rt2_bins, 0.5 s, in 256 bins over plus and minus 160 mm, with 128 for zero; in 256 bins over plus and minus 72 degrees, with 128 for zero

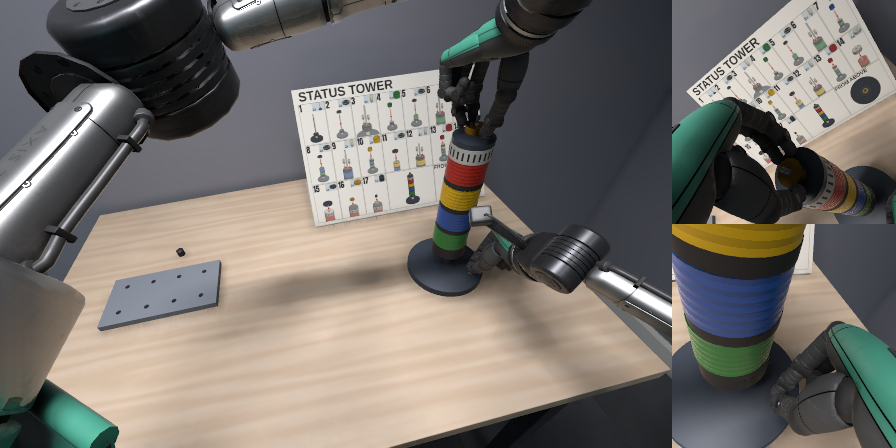R 593 -6 791, 4 39 -92, 100 -7 1, 0, tips 13 42 123, 17 50 125, 6 45 63, -10 43 56, -22 42 51. L 600 44 1060, 2 0 -100, -79 -62 -1, 27, tips 15 -26 124, 23 -68 125, 6 -67 125, -10 -40 65, -22 -39 59. Base. Head 25 33. Camera 156 36 1255, 66 35 -67, 41 -91 -7

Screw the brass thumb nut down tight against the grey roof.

0 128 128 128 128 128 128 255 128 128 128 128 128 128 128 128 128 128 128 128 128 128 128 128 128 128 128 129 86 201 128 128 128 128 130 128 128 131 128 128 128 128 128 128 128 128 128 128 128 128
